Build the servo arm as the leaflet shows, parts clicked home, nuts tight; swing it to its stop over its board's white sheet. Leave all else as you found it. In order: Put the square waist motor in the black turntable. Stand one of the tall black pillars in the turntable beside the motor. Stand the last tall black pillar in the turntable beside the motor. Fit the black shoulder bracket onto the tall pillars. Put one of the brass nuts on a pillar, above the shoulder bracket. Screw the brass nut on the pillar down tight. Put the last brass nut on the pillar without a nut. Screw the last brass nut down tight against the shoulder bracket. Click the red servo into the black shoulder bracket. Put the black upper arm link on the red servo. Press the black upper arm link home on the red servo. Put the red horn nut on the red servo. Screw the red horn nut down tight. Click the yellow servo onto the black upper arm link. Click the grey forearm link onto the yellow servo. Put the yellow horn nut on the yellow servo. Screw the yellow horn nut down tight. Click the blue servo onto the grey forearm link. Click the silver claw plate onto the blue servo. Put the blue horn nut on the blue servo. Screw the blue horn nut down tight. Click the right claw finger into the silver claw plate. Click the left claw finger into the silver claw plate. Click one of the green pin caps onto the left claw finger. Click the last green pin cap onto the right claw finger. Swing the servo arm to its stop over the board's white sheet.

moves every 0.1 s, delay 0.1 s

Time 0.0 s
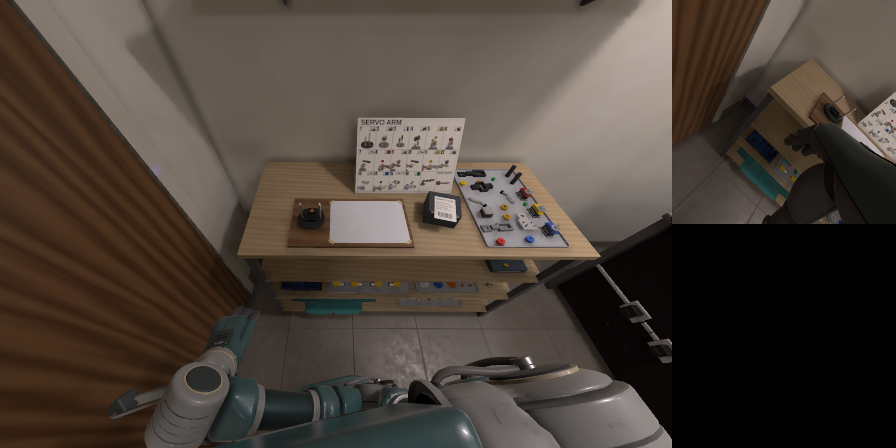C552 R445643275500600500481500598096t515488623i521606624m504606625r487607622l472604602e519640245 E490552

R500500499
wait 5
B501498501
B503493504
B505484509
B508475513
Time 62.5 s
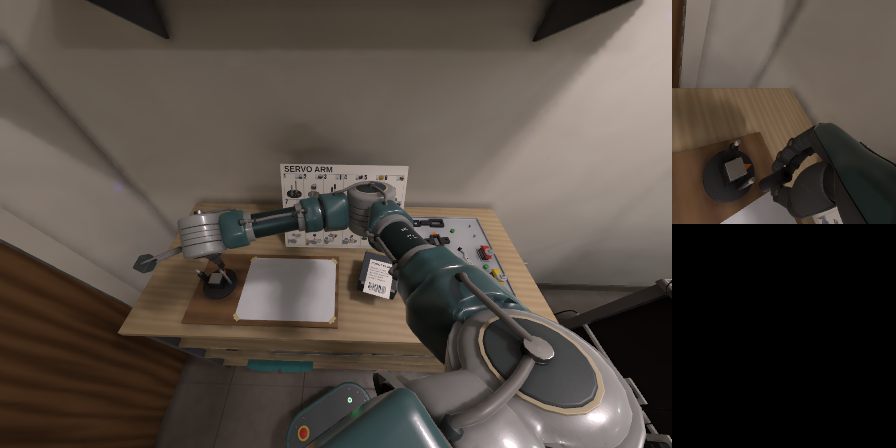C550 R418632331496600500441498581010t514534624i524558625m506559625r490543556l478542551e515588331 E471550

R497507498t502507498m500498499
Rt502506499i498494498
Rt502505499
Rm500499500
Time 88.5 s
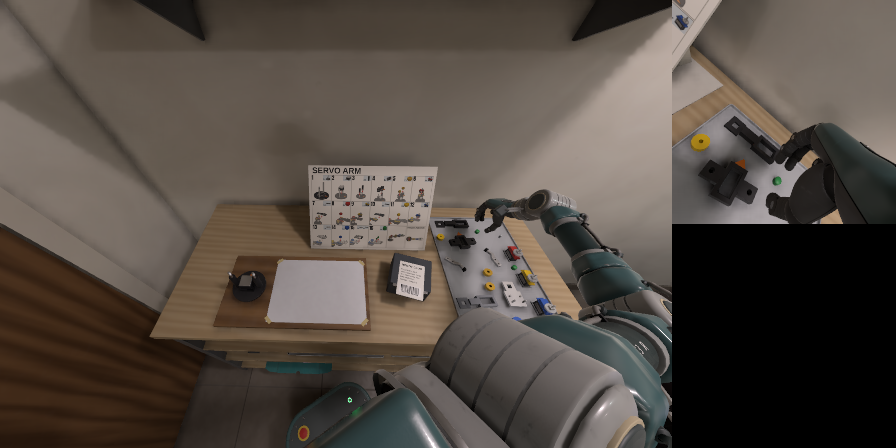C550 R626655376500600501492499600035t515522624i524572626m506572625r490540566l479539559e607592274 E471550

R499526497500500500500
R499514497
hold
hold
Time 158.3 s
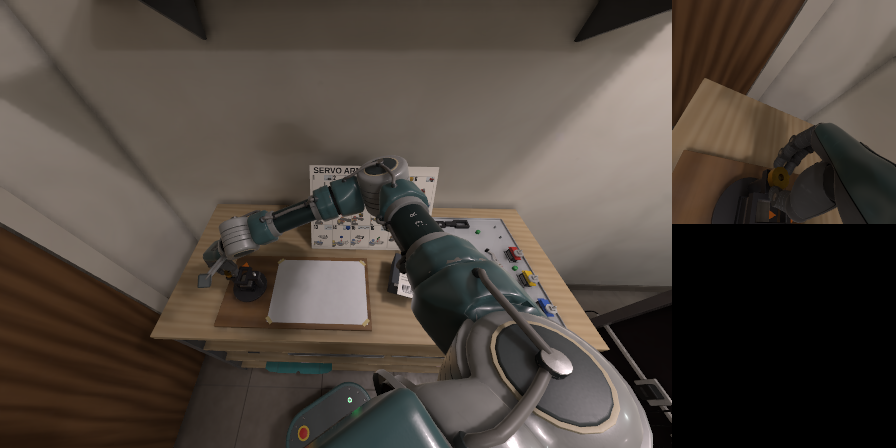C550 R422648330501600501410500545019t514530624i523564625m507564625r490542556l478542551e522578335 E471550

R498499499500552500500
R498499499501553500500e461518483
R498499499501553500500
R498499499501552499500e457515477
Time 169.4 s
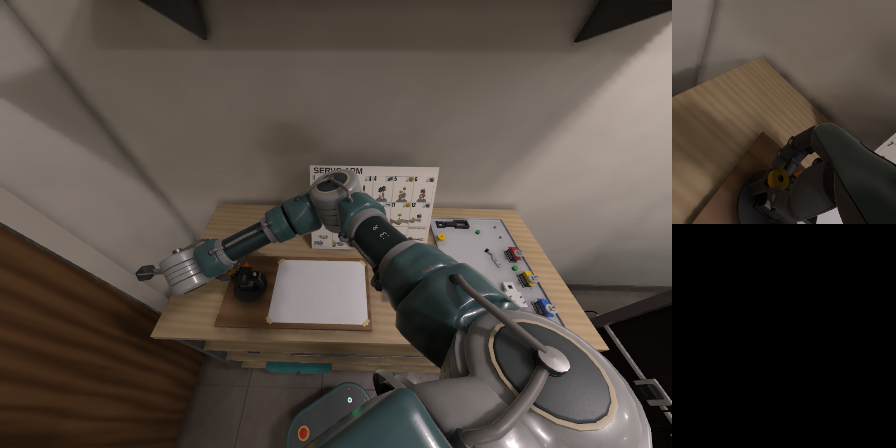C550 R422648329500600501492499600019t515529625i525562626m506563626r490540567l479539560e500580329 E471550

Rt503529487i497486494m499488492
Rt503530487i497484494m499485493r500500497l501500497
R500499499500502500500t503531487i497482494m499483493r500500497l501501497
R500499499500515500500t503530487m500483493r500500497
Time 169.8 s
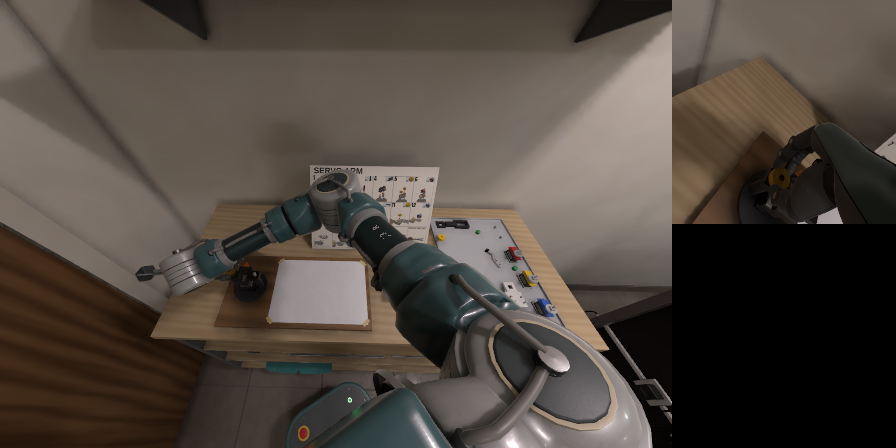C550 R422648329500600501493499600017t515531624i524562625m505564625r490540563l479539557e500580329 E471550

R500499499500529500500r500500497l500500498
R499499498500535500500r500500497l500500498e476509484
R499500498501535500500
R500499498501535500500r500501497l500501498
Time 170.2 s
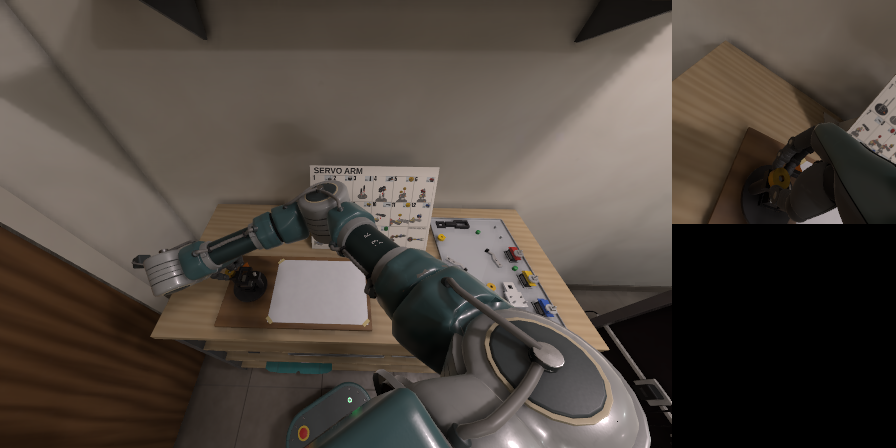C550 R422648329500600500527500596017t514531624i524561625m506564625r490540560l479540555e494583324 E471550

R500499498500533500500
R500499497499520500500t506531487m499482492l500501498
R500499497500507500500
Rt508531487r499501499l500501498
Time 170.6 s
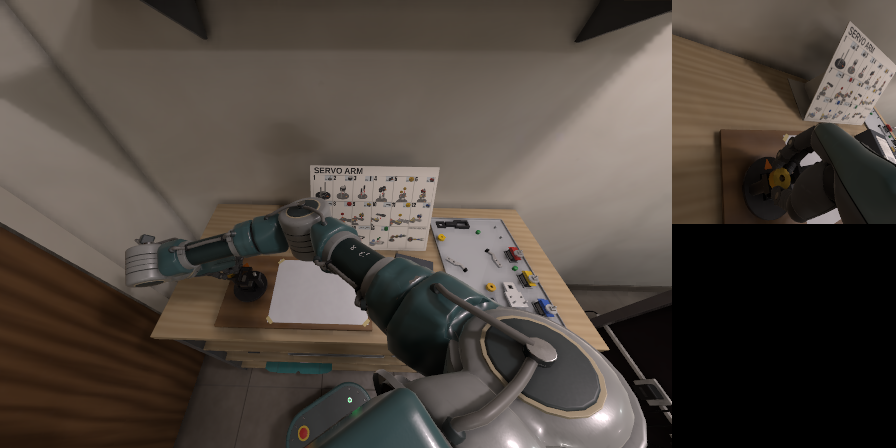C550 R422648329500600500566500576017t512531624i525560625m507565626r490541558l479541553e486587317 E471550

hold
Rt506524491i497488496m499486494r500501499
R500499498499499500500t502508498i499496499m499495498r501500500l500500501
R500498498499496500500t500499500i500501500m500501500r501499501
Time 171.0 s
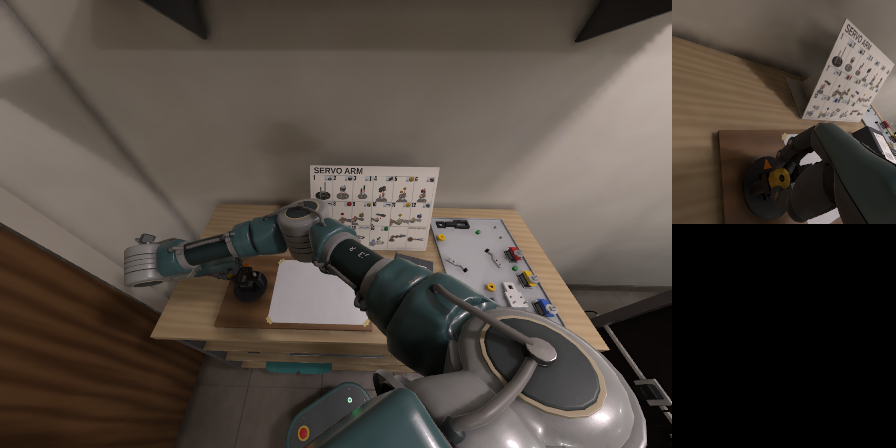C550 R422648329500600501567499575017t512531624i525561626m507565626r490542556l478542551e486587317 E471550

R500498498500489500500t500499500m500501500r500499501
R500498498500481500500t500498500i500501500m500501500e511491511
R501498498500472500500t499498500i500501500m500501500
R501498499500464500500t500494500i499506499m500505499r500500501l500499501
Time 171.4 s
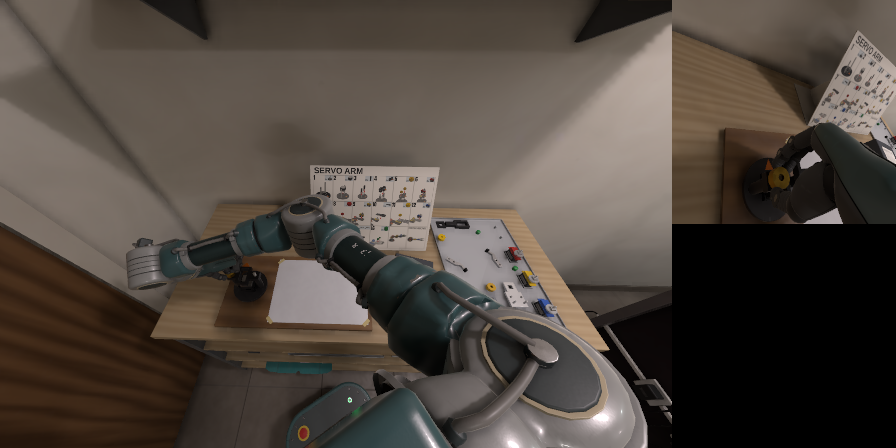C550 R422648329500600500554500584022t512529624i525564626m507568626r490541557l478542552e488585320 E471550

R500500499500461500500t501495500i499507499r500499504l501498503
R500501499500461500500t502497500i498506499m500502499l500499502e526486518
R501502499500462500500t502499500i499502500m499498500l501498503
R501501499500466500500t502500500i499499500r499501504l501498503
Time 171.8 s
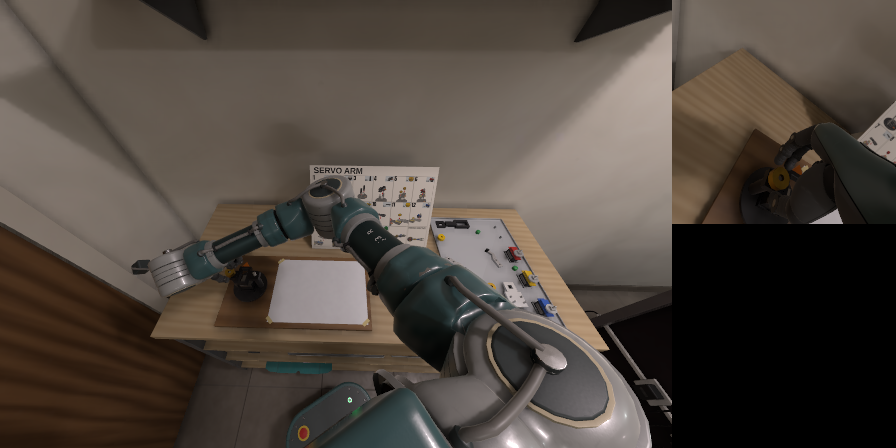C550 R422647329500600501501499600032t513524624i524570625m507572625r491540560l478540554e498580328 E471550

R501500499500479500500l501498503
Ri500499500r500501503l500500502
Rr500500502l500500502
R499500498
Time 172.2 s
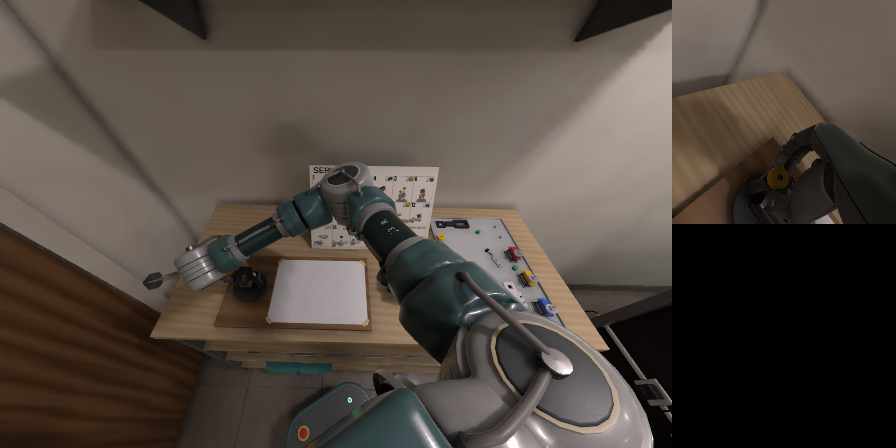C550 R422648329501600501468499595030t515524624i523569625m506569625r490541564l479538558e505577331 E471550

Rt500502500i500498500m500497500r500499501l500501502
Rt500507500i500492500m500492500
Rt500511500i500489500m500488500r500500501
Rt500510500i500490500m500495500
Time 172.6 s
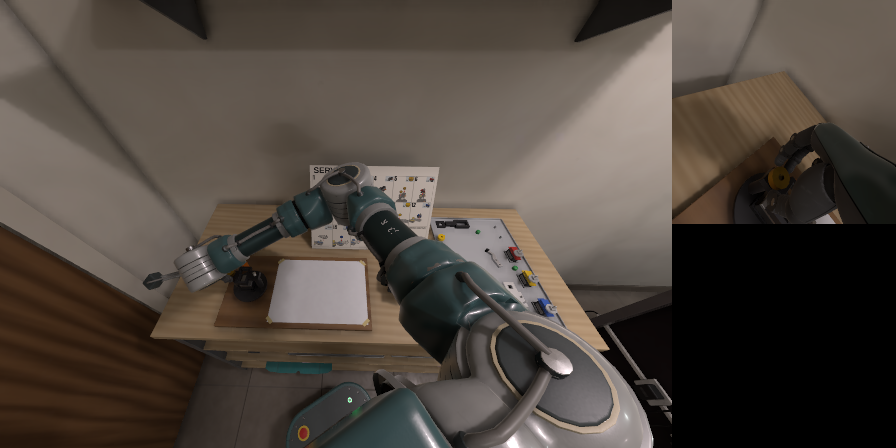C550 R422648329500600501469499595026t515526624i524567625m506566625r490540566l478539560e505578331 E471550

Rt501504499i499499499m500497498
Rt502517494i498494497m500492495r500500497l501500498
Rt503528487i497488494m499486492
Rt503530487i498485494m499484492l501500497
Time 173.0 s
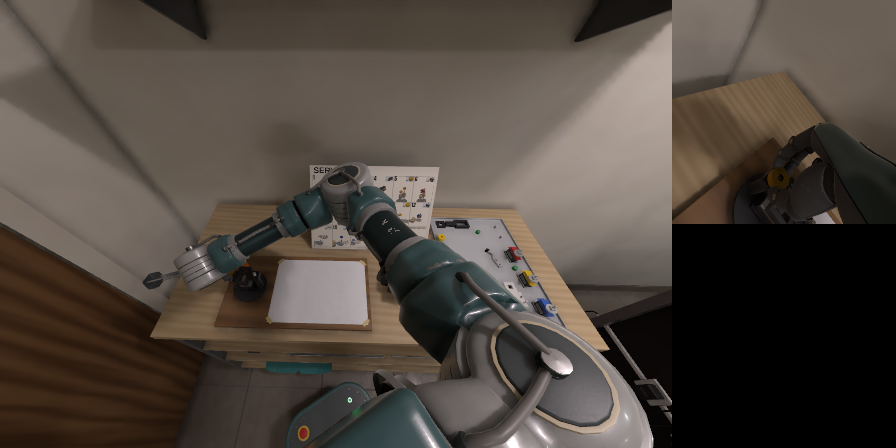C550 R422648329500600501469499595020t515530624i524564626m506564626r490540566l478539560e505578331 E471550

R499499499500502500500t503531487i498483494m499482492r500500497l501500497
R499499499500514501500e489502495
R499499499500528501500r500500497l500500498
R499499498500534500500i497485495r500500497l500500498
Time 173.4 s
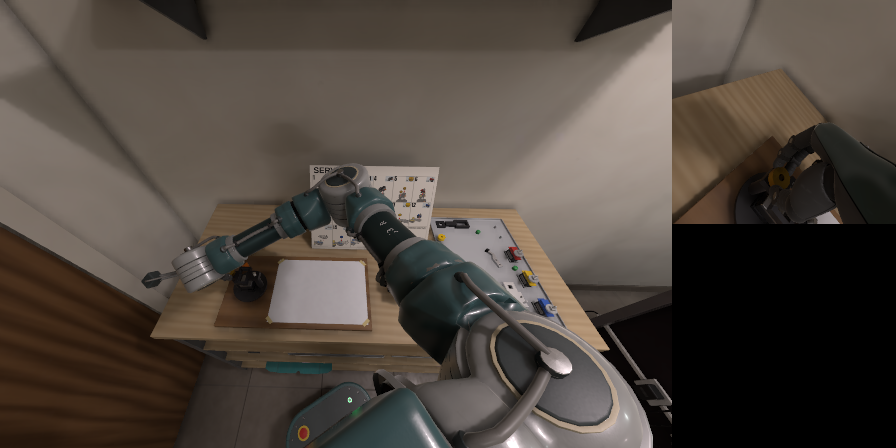C550 R422648329500600501477499597017t514531624i524562625m506564625r490540562l479539556e503578330 E471550

R499499498500535500500e473511484
R499499499500535500500t510530487m500481492r500501497l500501498
R500499498500534500500
R500499498500534499500
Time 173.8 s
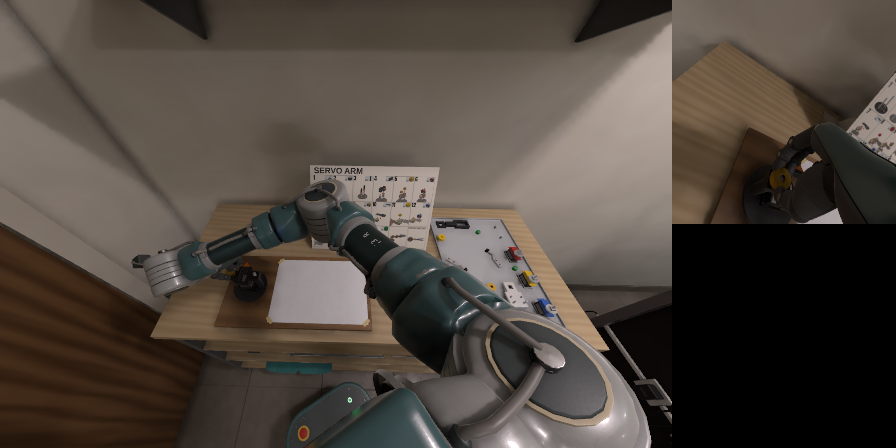C550 R422648329499600500535500594016t508532623i524560625m506564626r490540558l479540553e491585322 E471550

R500499498500532499500t514530487m499480491r500501498l500501498
R500499497500520500500
R501499497
Rt516530487m497479490r499502499l500501499
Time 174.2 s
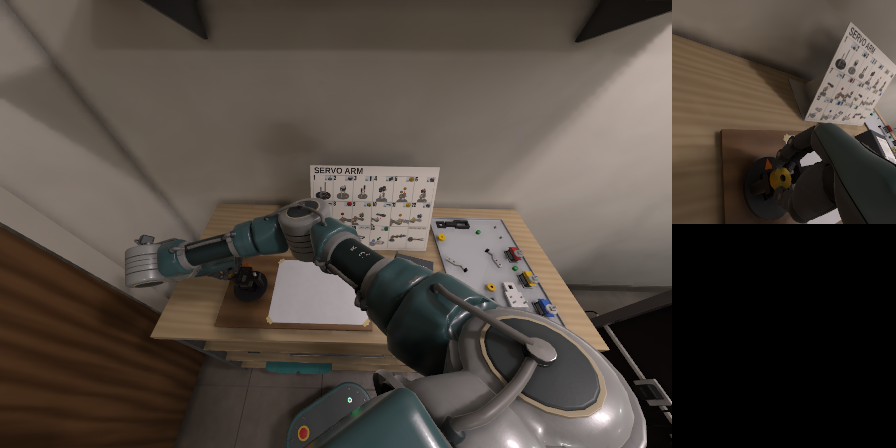C550 R422648329500600501565499576015t508533623i525560625m508565626r490541557l478541552e486587317 E471550

hold
Rt513523491i497490496m498484493r500501500
Rt504508498i499496499m502494498r500499500l500499500
Rt498499500i500499500m503501501
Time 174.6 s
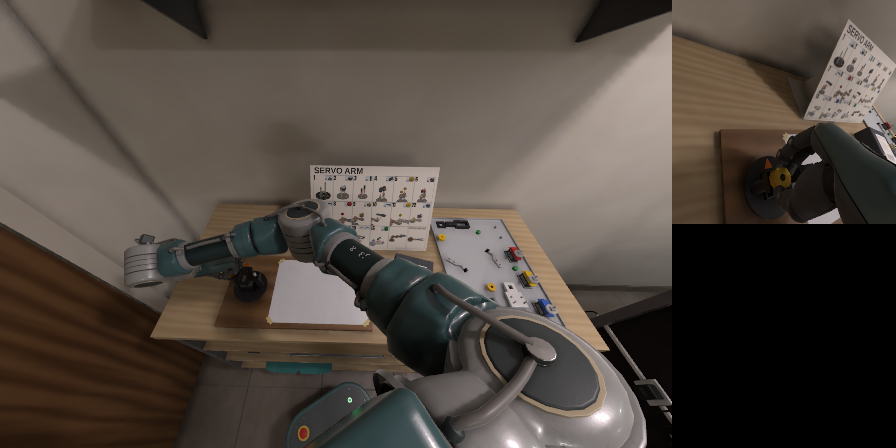C550 R422648329500600501566499575015t510533623i525561625m504564626r490543556l478542551e486587317 E471550

Rt498498500i499500500m502502500r500499500
Rt499498500i499501500m501502500
Rt499498499i499502499m501502499
R500500498500500500500t501494500i499505499m501505499r500500502l501500501
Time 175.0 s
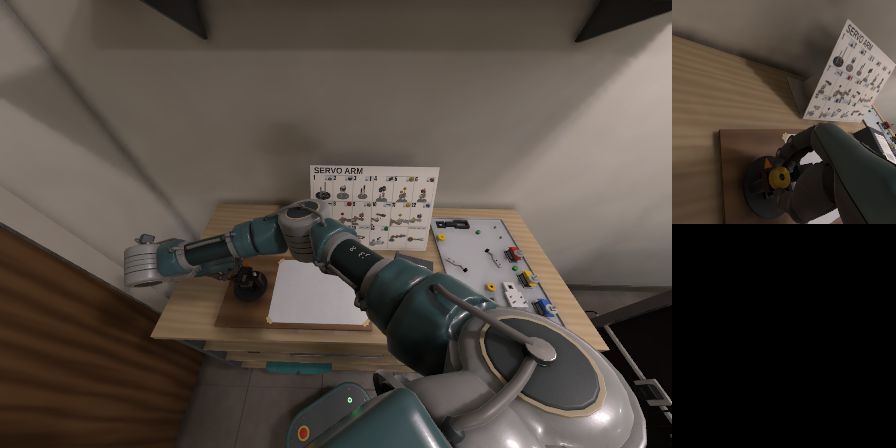C550 R422648329500600501566500575020t509530623i526564626m507568626r490542556l478541551e486587317 E471550

Rt503493501i499507499m500506499r500499504l501499503
R500499499t505494502i499507500m499503500r500499507l501498504
Rt505497501i498504500m498500500r500499506l501499505
R500498500i499500501m499498500
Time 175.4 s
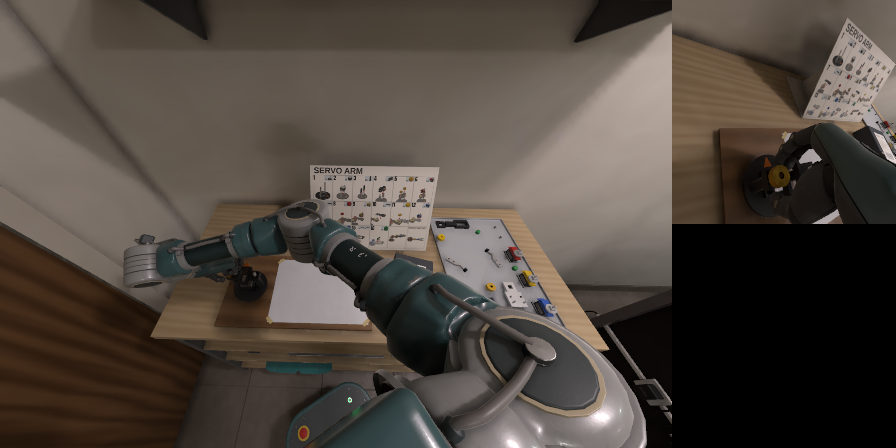C550 R422648329500600501566500575034t512523624i525572625m507573626r490540561l478540554e486587317 E471550

R500492500r500500502l500500502e499494502
R500485500r500500502l500500502e499490504
R500481499i500499500r500500502e500487505
R500480498r500500502l500500502e499486505
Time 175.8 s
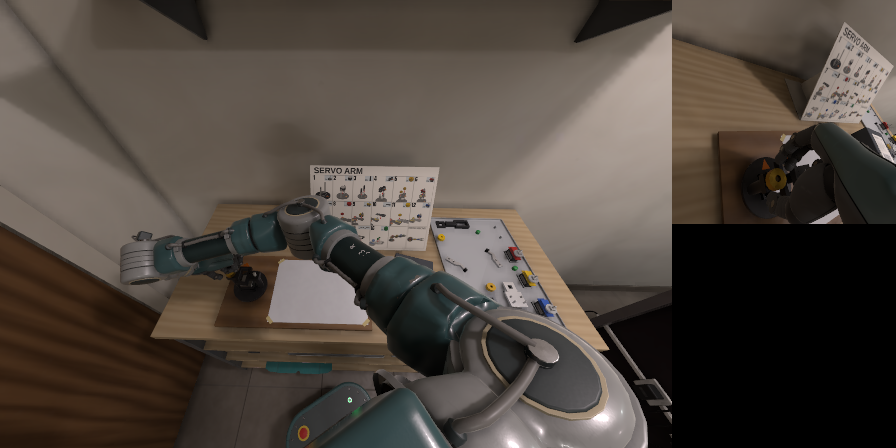C550 R422644329500600501566500575033t514523624i524571626m507571625r490540564l479539558e486584319 E471550

R501487499e499490503
hold
R500500499
hold
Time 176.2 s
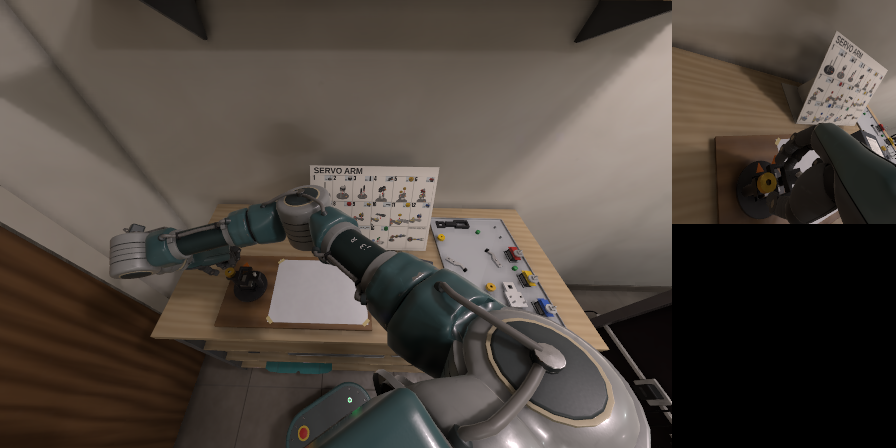C550 R422639329500600501566500575033t514523624i524571626m507571625r490540566l478539559e486581320 E471550

R502499499t501498500i500502500m500501500
R515500501500497500500e513492512
R530500504500494500500e528482523
R543500506499491500500e538481527
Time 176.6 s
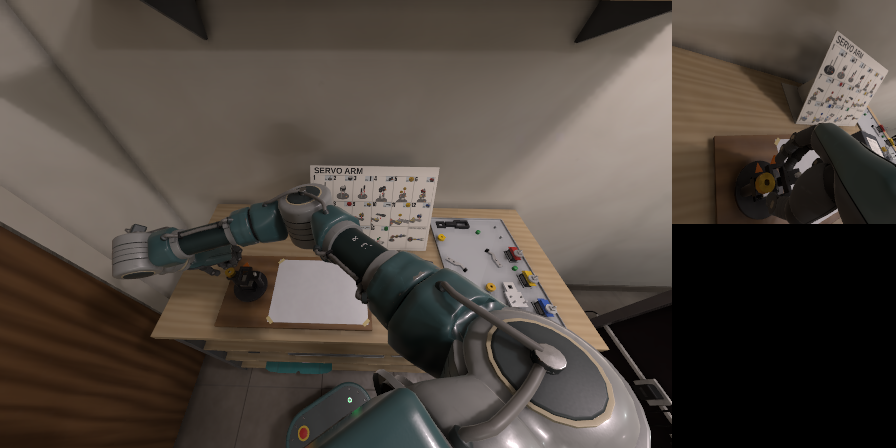C550 R426639330500600501564499577036t515521624i524572626m507572625r490540566l478539559e492577325 E471550

R550501506499489500500e546484526
R553501505500489499500e547480523
R553501505500489499500e548480519
R553501504500488499500e553487515
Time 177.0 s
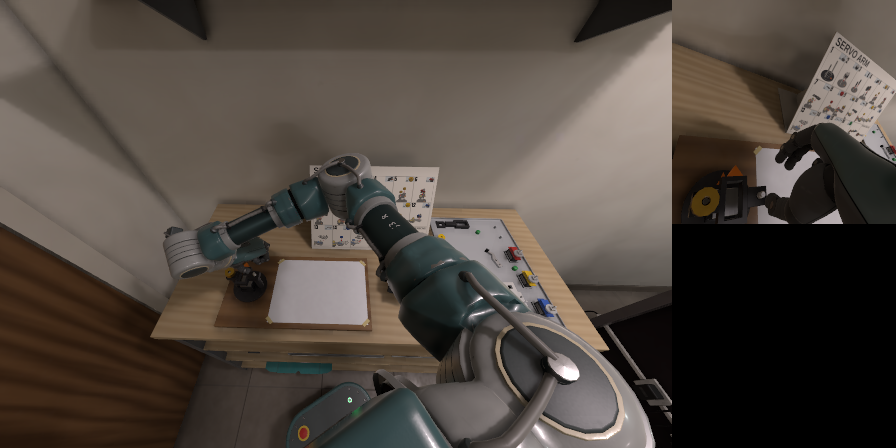C550 R447640333500600501550499586036t515521624i524573626m507572626r490540566l478539559e512569335 E471550

R553501503500488500500e557490511
R553501503500489500500e556490506
R552502503500489499500e557490502
R552502503499488499500e563492497
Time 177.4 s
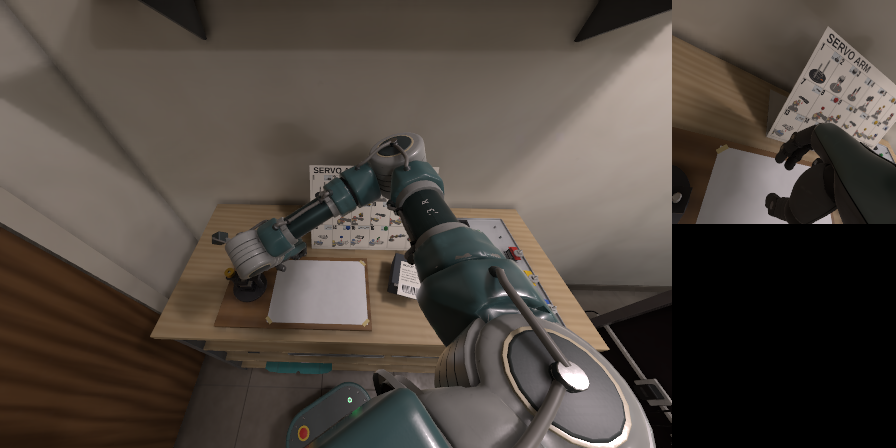C550 R467640335499600501536499593036t515521624i524573626m507572626r490540566l478539559e531566338 E471550

R553502502500488499500e567496491
R554502501500489499500
R553502500500489500500
R552502500500488500500
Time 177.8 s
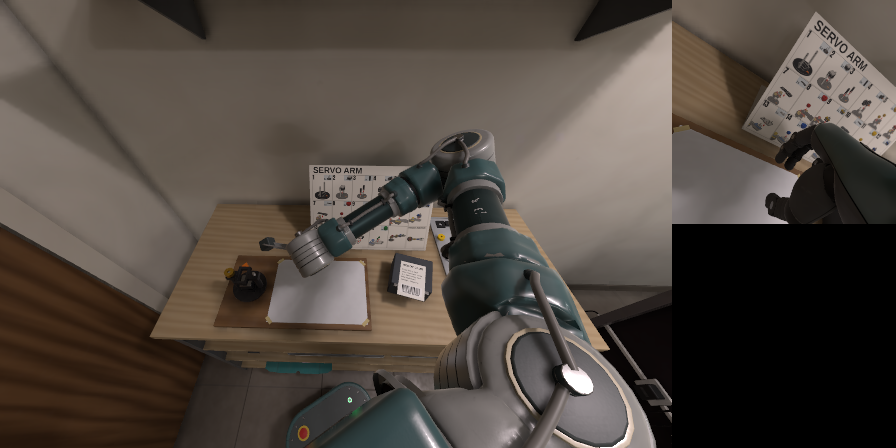C550 R494642336500600501517499599036t515521624i524573626m507572626r490540566l478539559e566563332 E471550

R551502500500488500500
R551502499500488500500
R552503499501489500500
R553504499501489500500
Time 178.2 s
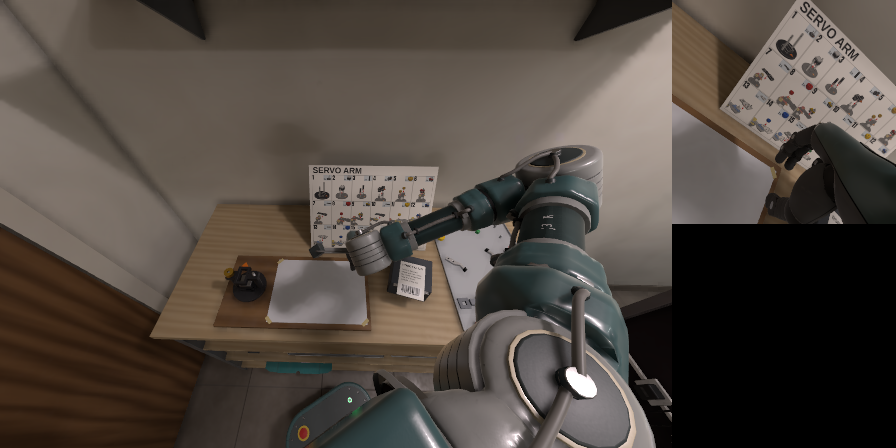C550 R513643337500600501501499600036t515521624i524573626m507572626r490540566l478539559e589561317 E471550

R553504498500488500500e552495425
R553504497499488500500
R553504497500489500500
R553505497500489501500
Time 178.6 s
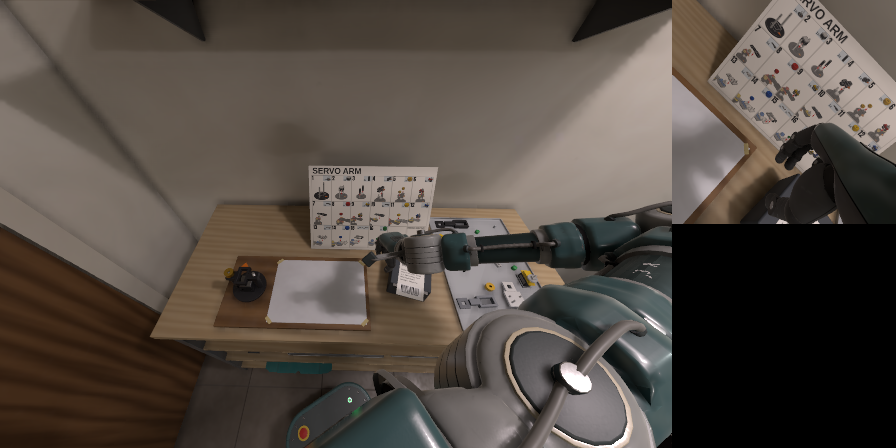C550 R537645337501600500483500599036t515521624i524573626m507572626r490540566l478539559e611560287 E471550

R553505496500488501500e509475455
R552505496500488500500e504470469
R551505496500488500500e499467484
R551505497500488501500e494462502
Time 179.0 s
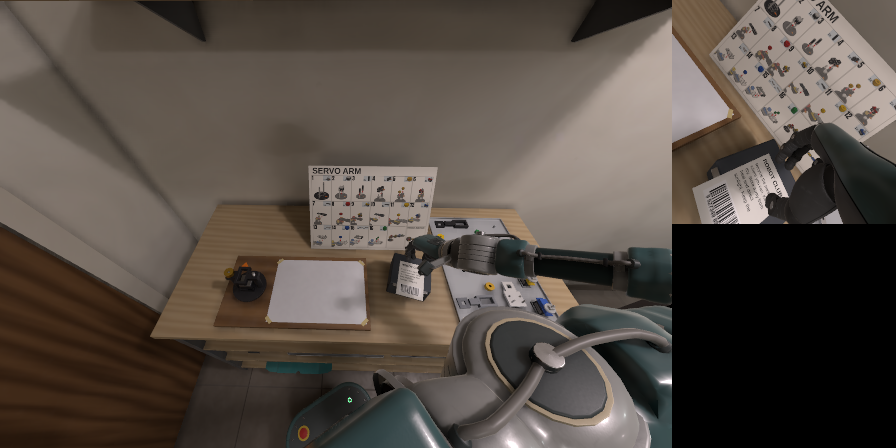C550 R561648336501600500466501594036t515521624i524573626m507572626r490540566l478539559e616550267 E471550

R552506496500489501500
R551507495500489501500
R550508494500488500500
R550510493500488500500
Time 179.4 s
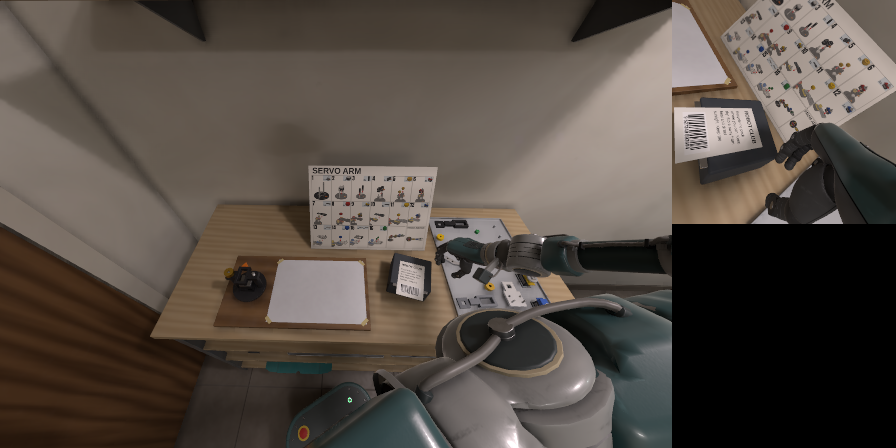C550 R584650334500600500450500586036t515521624i524573626m507572626r490540566l478539559e612534271 E471550

R550511492500489501500
R549512491500489501500
R547514492500489500500
R541516493500490500500
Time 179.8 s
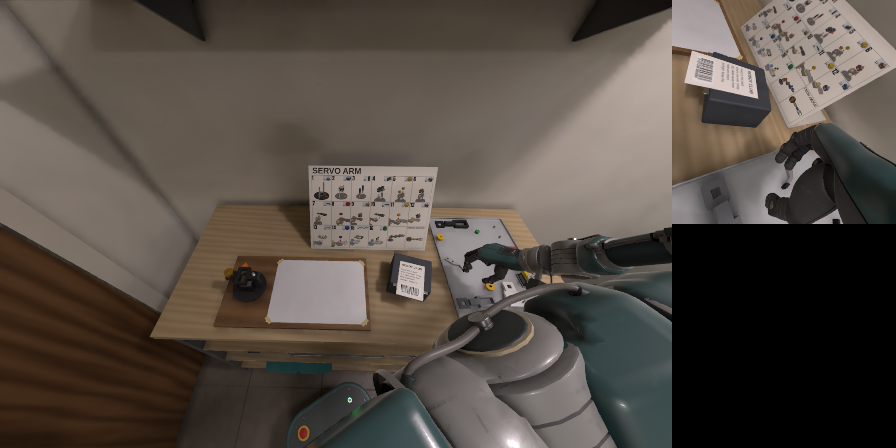C550 R606655332499600500435499576036t515521624i524573626m507572626r490540566l478539559e610535280 E471550

R533518493500492500500
R521520496500495499500
R510520498
R502512499500499500500
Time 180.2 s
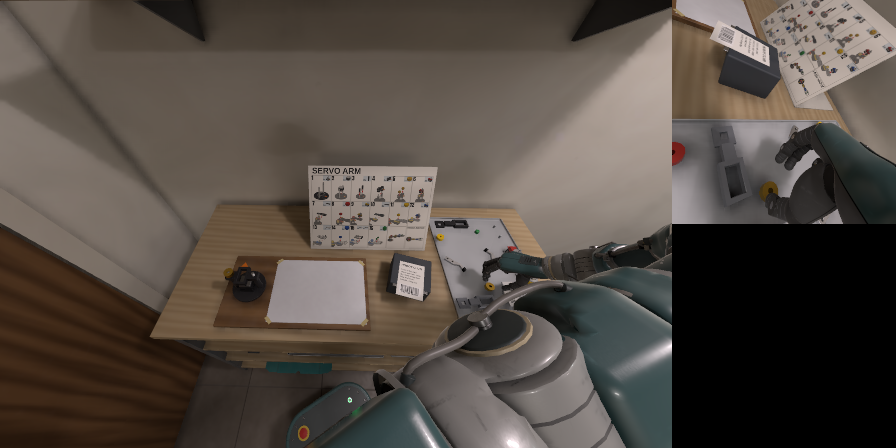C550 R621663329499600500426499568036t515521624i524573626m507572626r490540566l478539559e610546287 E471550

hold
hold
hold
hold
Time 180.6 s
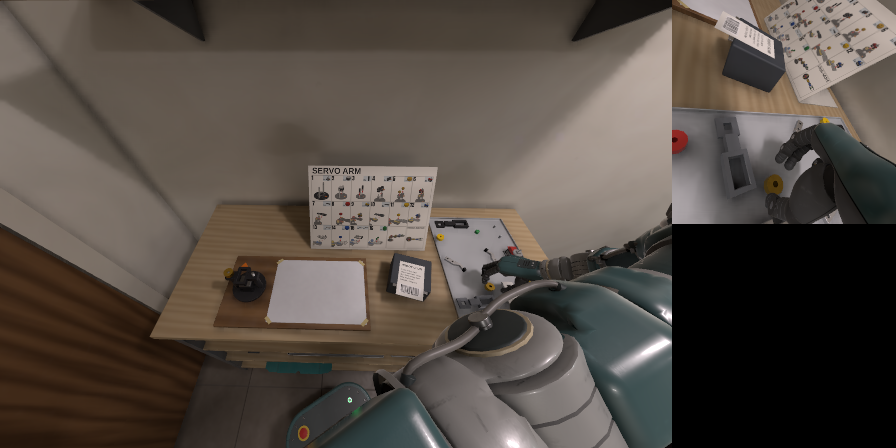C550 R622666329499600500426499567036t515521624i524573626m507572626r490540566l478539559e609549289 E471550

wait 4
R499499500
R500499502501502499500
R500498507502504499500
R500495511503506499500
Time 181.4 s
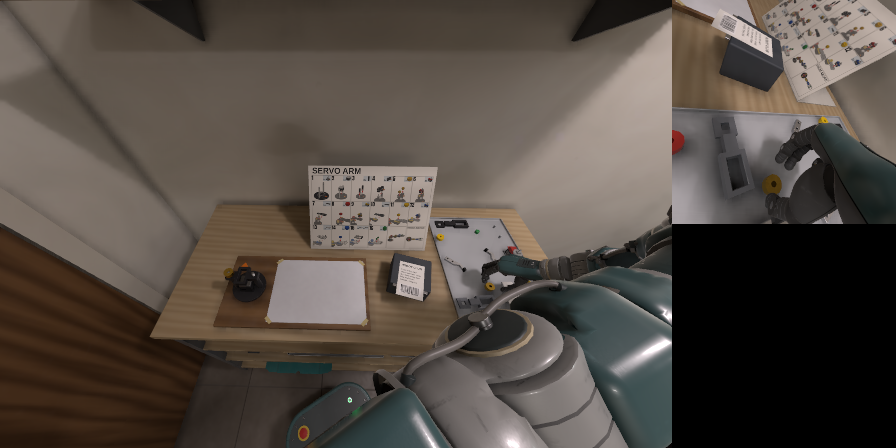C550 R622666330500600501427499568036t515521624i524573626m507572626r490540566l478539559e609549288 E471550

R500493516503509498500
R501491520504512498500
R501489523505514498500
R502487526505517498500e503497492
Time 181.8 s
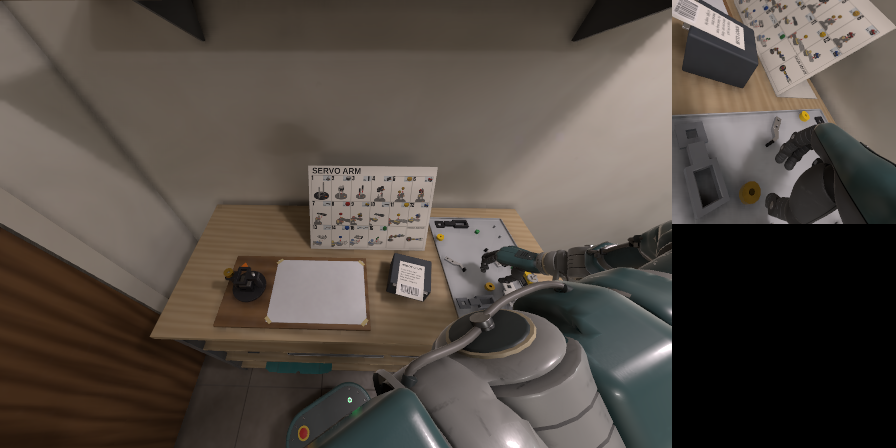C550 R623663338502600506438496578036t515521624i524573626m507572626r490540566l478539559e610547287 E471550

R502484527505519499500
R502480527505521500500
R503477525504524501500
R502476523503526503500
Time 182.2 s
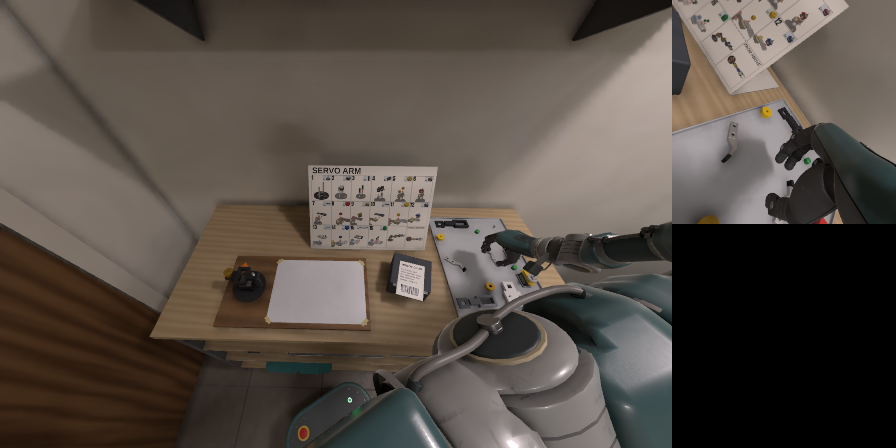C550 R624655350505599512465491593036t515521624i524573626m507572626r490540566l478539559e611543282 E471550

R500474519501526504500
R497472514499527506500
R494471509498527508500
R492471503496525509500e502492482
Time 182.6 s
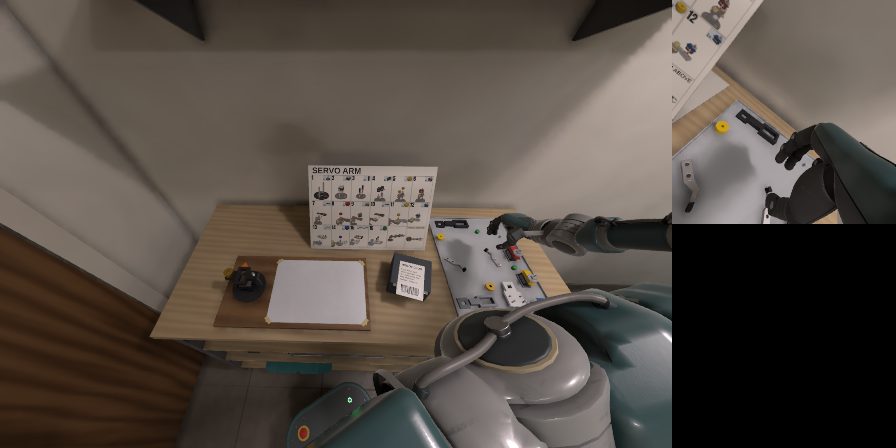C550 R624643358501599510505490599036t515521624i524573626m507572626r490540566l478539559e612538275 E471550

R492470497494522508500
R498471491493516504500e503497477
R510476486493506497500e505507474
R521483483493497493500e506516474
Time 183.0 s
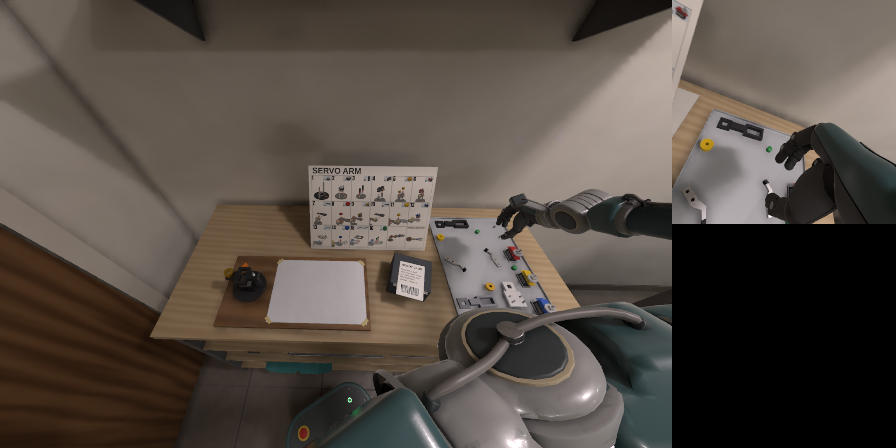C550 R624631355494600503534499594036t515521624i524573626m507572626r490540566l478539559e614536264 E471550

R526490482493492492500e506523476
R524495480493490493500e506528478
R519499478492489494500e504528478
R515503477492488496500e503531483
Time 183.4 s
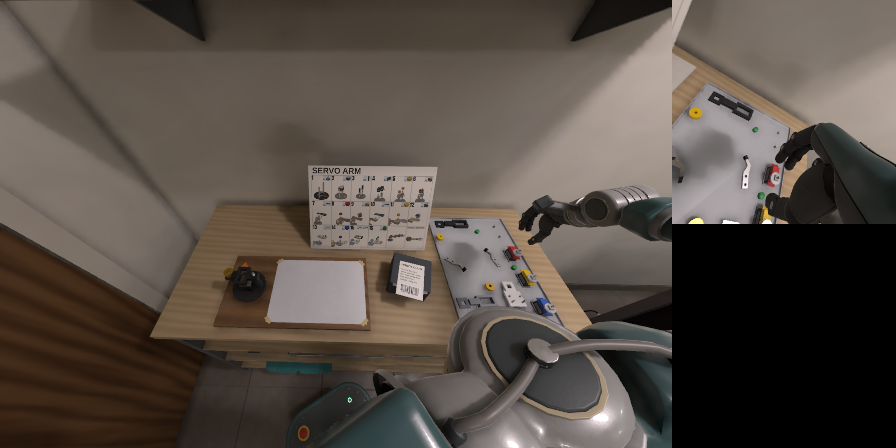C550 R634627347505600492523507597036t515521624i524573626m507572626r490540566l478539559e616544252 E471550

R511507478493486499500e502535485
R507511479494484500500e501535487
R503515480495483501500e499535491
R501517482496482501500e497538492
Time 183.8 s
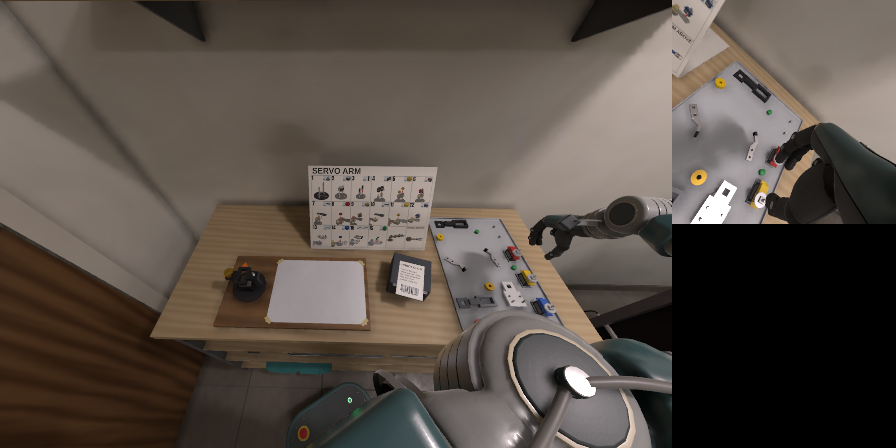C550 R639631336509598483501517599036t515521624i524573626m507572626r490540566l478539559e617556244 E471550

R497518486498481502500e496536496
R492521488499481503500e495534499
R490521491500481504500e494534501
R487520493501481504500e494533505
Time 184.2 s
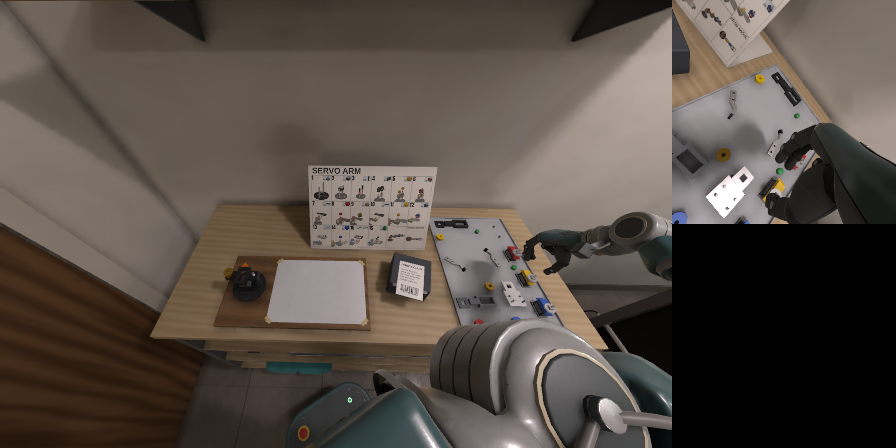C550 R638641330510598484473518594036t515521624i524573626m507572626r490540566l478539559e615572241 E471550

R485519496502481504500e493530506
R484517498503482504500e492527506
R483515499504484505500e492525506
R483514500505486504500e493523507
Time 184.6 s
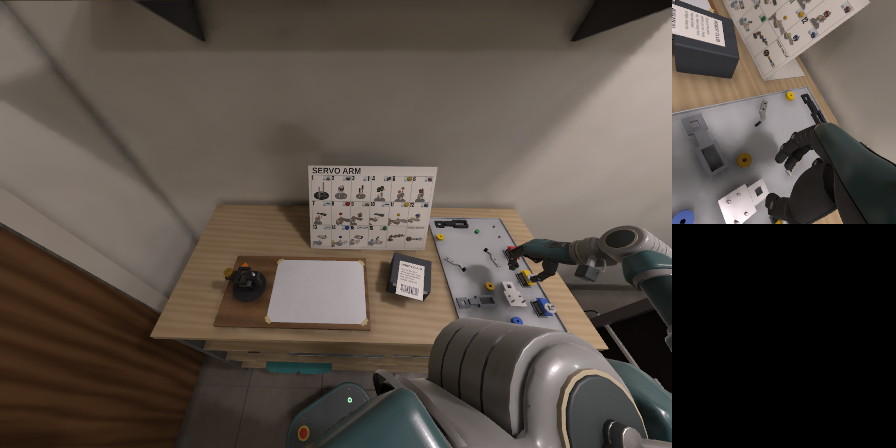C550 R631649329507599490447512584036t515521624i524573626m507572626r490540566l478539559e612586241 E471550

R485512501504487504500e493520508
R486509503504489503500e494516509
R487508503504491503500e495513508
R489506501503492502500e496510506
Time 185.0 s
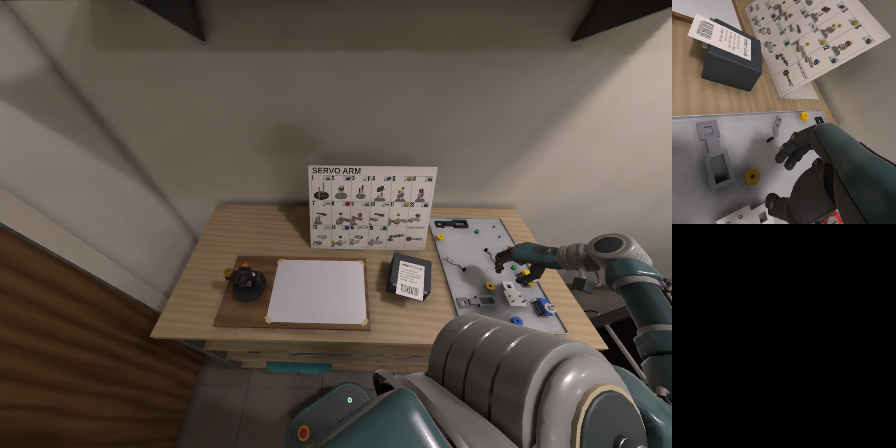C550 R624655330502600499430502572036t515521624i524573626m507572626r490540566l478539559e608595243 E471550

R493504501502495501500e497508506
R495502501502497501500
hold
hold
